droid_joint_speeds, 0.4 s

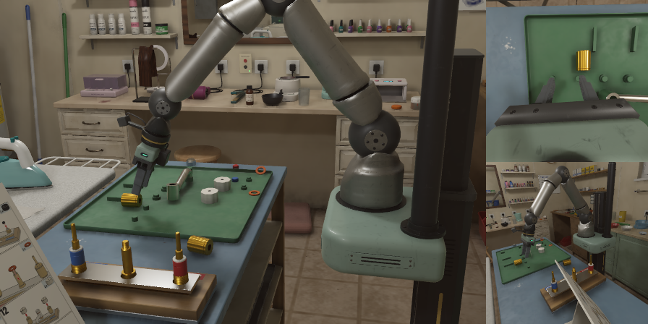R joints -5 29 5 109 -8 21 9, 600 79 81, 36 4 -93, 10 -99 0, 48. Torso joints 525. Base. Camera 48 1176 538, 24 -92 -32, -97 -24 -3

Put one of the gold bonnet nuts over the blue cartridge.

[0.16, 0.13, 0.01, -0.13, 0.04, -0.03, -0.08, 0.56, 0.000, 0.000, 0.000, 0.000]
